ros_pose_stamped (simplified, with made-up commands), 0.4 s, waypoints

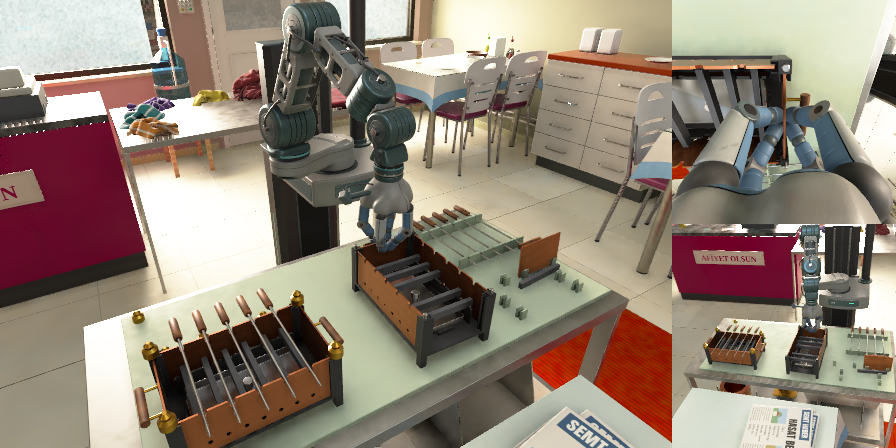R 476 -91 117, -5 0 -100, -67 74 4, 6, tips 0 -12 156, 13 0 157, 0 13 157, -12 0 157. Base. Camera 1156 -561 623, -78 40 -49, 48 88 -3
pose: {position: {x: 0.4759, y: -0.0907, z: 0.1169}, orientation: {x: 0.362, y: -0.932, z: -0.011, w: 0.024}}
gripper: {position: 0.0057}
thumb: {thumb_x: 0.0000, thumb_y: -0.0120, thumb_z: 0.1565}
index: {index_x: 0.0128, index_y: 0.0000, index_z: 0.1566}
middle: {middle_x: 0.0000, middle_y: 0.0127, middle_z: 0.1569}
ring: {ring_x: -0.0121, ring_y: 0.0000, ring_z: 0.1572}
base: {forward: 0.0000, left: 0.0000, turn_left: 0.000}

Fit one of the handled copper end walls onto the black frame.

pose: {position: {x: 0.4759, y: -0.0908, z: 0.1170}, orientation: {x: 0.362, y: -0.932, z: -0.011, w: 0.024}}
gripper: {position: 0.0240}
thumb: {thumb_x: 0.0000, thumb_y: -0.0211, thumb_z: 0.1566}
index: {index_x: 0.0233, index_y: 0.0000, index_z: 0.1566}
middle: {middle_x: 0.0000, middle_y: 0.0222, middle_z: 0.1570}
ring: {ring_x: -0.0225, ring_y: 0.0000, ring_z: 0.1572}
